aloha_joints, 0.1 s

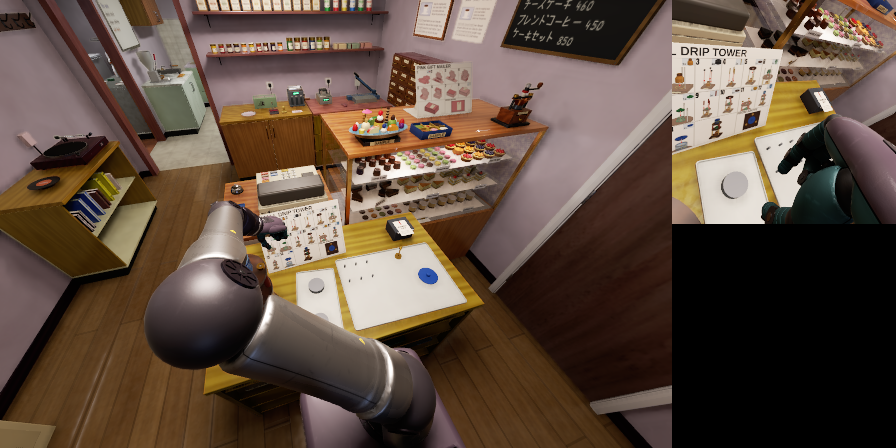R joints -67 42 -52 90 -5 53 82, 554 178 416, 2 0 -100, 60 -80 1, 18, tips 15 23 125, 15 69 126, 6 43 74, -10 40 66, -21 39 59. Torso joints 909. Base. Camera 20 131 979, 68 -22 -70, -30 -95 0
[-1.172, 0.736, -0.914, 1.563, -0.096, 0.917, 1.433, 0.19, 0.015, 0.023, 0.125, 0.015, 0.069, 0.126, 0.006, 0.043, 0.074, -0.010, 0.040, 0.066, -0.021, 0.039, 0.059, 0.909, 0.000, 0.000, 0.000]

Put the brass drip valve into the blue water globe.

[-1.078, 0.709, -0.913, 1.682, -0.110, 0.748, 1.349, 0.08, 0.015, 0.028, 0.123, 0.016, 0.061, 0.124, 0.006, 0.044, 0.073, -0.010, 0.040, 0.065, -0.021, 0.039, 0.059, 0.909, 0.000, 0.000, 0.000]
